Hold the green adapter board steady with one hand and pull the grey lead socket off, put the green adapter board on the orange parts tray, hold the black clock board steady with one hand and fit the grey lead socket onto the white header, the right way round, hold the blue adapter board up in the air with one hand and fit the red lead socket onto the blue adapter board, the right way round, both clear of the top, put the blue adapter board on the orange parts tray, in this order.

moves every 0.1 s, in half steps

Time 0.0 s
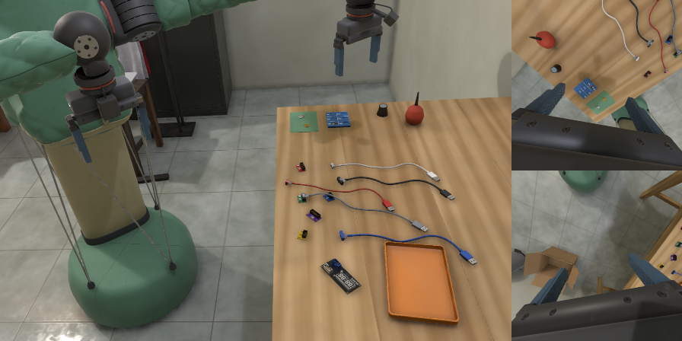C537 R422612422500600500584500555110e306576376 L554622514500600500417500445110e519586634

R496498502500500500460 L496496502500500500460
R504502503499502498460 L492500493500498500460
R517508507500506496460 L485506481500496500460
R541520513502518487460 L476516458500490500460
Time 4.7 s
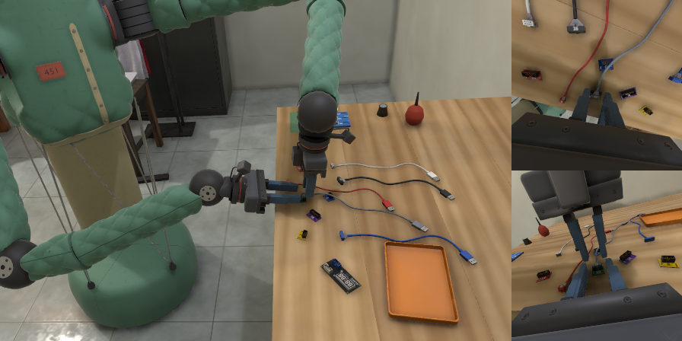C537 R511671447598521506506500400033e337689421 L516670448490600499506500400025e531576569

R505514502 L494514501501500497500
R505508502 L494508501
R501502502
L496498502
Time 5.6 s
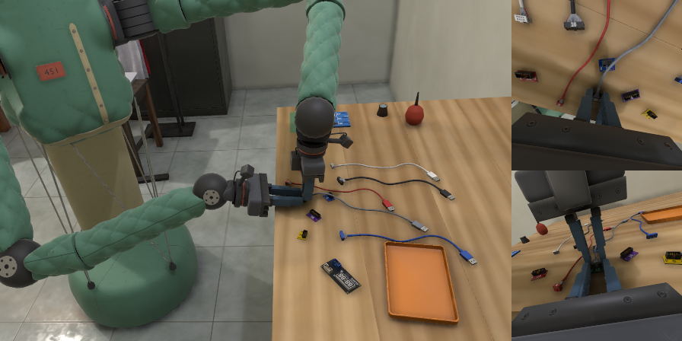C537 R512673447598521506506500400024e337690423 L516673448491600500506500400016e531577568

hold
hold
hold
R497500499500500504500 L501494502
R497502499498500510500e513478482 L504492503
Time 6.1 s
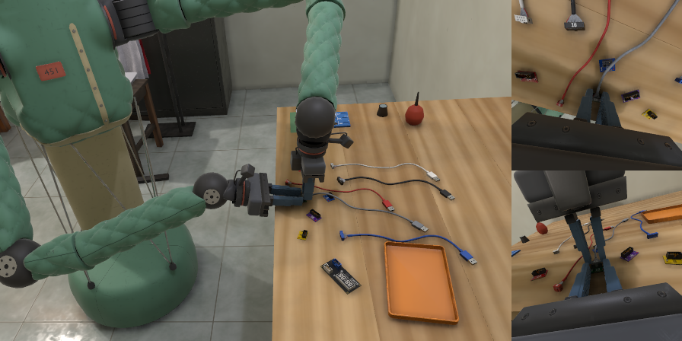C537 R512673447597522506506500400024e338690422 L516673448491600500506500400016e531577568

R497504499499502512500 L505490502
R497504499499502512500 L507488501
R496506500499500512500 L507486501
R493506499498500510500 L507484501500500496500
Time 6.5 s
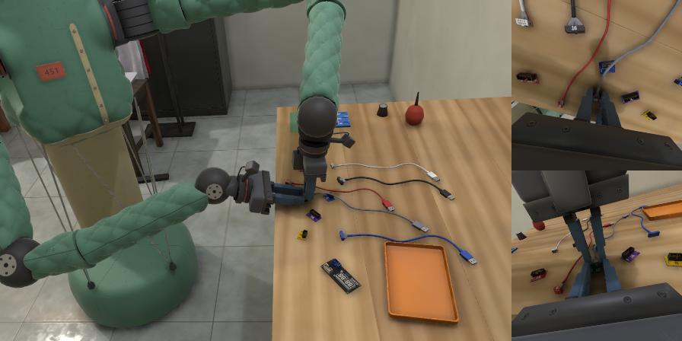C537 R513673448596528506506500400024e340686420 L516673448491600500506500400016e531577568

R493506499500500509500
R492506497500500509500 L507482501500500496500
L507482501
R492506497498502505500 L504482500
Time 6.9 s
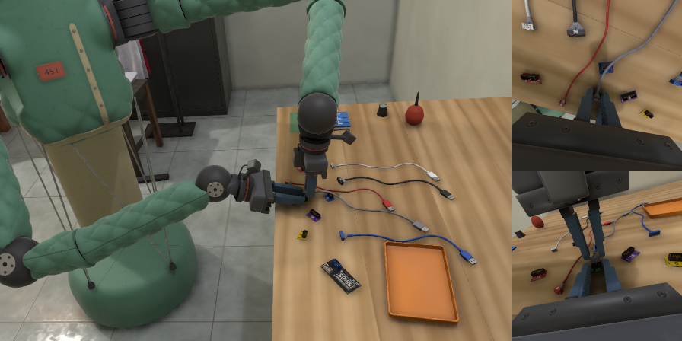C537 R513673448595531506506500400024e341684419 L517671448492600500506500400016e531576569

R493504499e503490492 L503488501
R493502499499500503500e503490492 L500488500
R493500499e502494495
Re504496498
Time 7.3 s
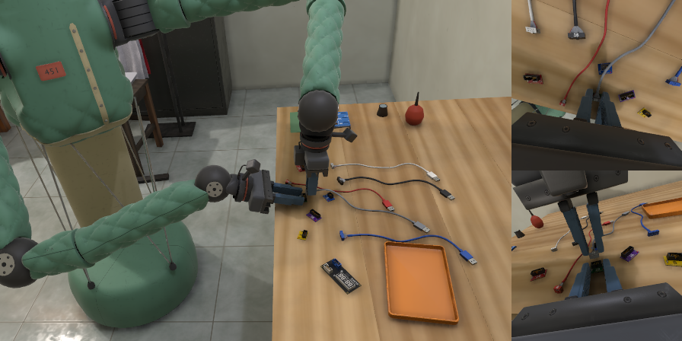C537 R513673448595531506506500400024e340684418 L518669448493600500506500400016e531576569

L496496500
hold
hold
hold
R491488500 L499484507
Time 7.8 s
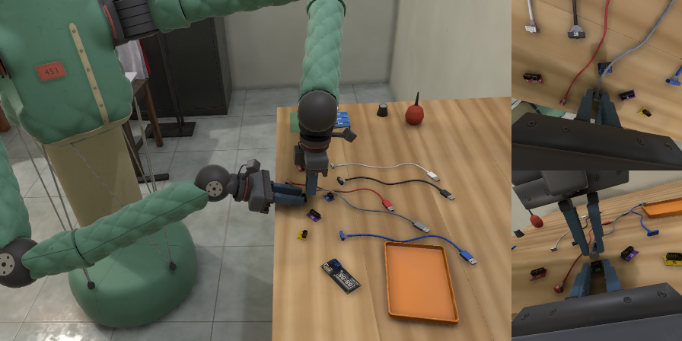C537 R513673447595532505506500400024e340684418 L518669448493600500506500400016e531576569

R489472497 L502470512e498490501
R496448484e511466474 L504446520
R511438465501500502500e524448465 L505430527
R541454440500500504500e544430463 L506430529
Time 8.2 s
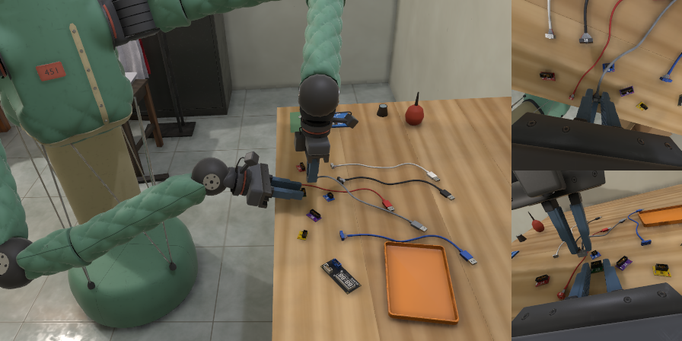C537 R513665444594533505506500400024e342679414 L519660452493600499506500400016e531572575

R571478420501500506500e564418467 L506440524
R585492412500500509500e574412473 L504460516
R588494409500500509500e580408481 L501474511
R586494410499500512500 L498484505
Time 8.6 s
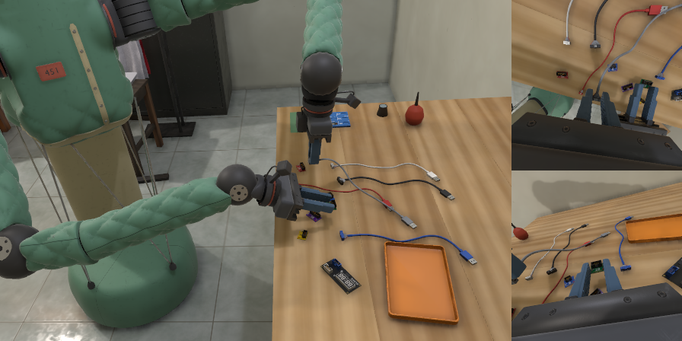C537 R530663426592538506506501400024e355661407 L520651456493600500506500400016e530570580

R584492411499502512500 L496490502
R586492410499502512500
R585494412498502510500
R579498418499500507500
